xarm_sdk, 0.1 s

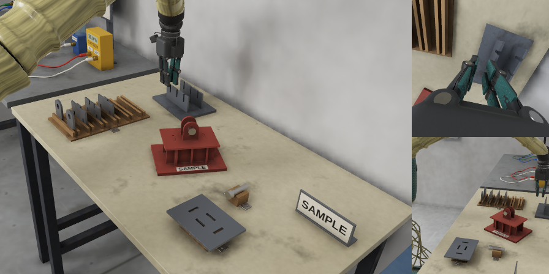R 910 -179 115, 0 0 -100, 89 -46 0, 20. Base. Camera -286 -851 708, 79 34 -51, 44 -90 8
arm.set_servo_cartesian([910.3, -179.0, 115.3, 179.8, 0.1, 62.4])
arm.set_gripper_position(152)
base.move(0.0, 0.0, 0.0)

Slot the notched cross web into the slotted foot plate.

arm.set_servo_cartesian([867.6, -147.2, 122.8, 180.1, 0.6, 63.4])
arm.set_gripper_position(197)
